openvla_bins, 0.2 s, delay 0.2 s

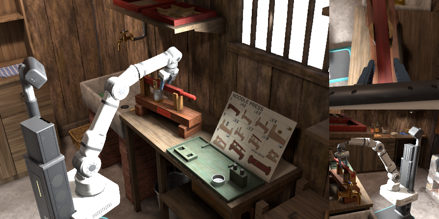R 0 -134 2174, -21 69 69, 73 -35 58, 40. Camera 1129, -5 -88 -47

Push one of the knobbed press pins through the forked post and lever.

131 121 121 128 128 128 92
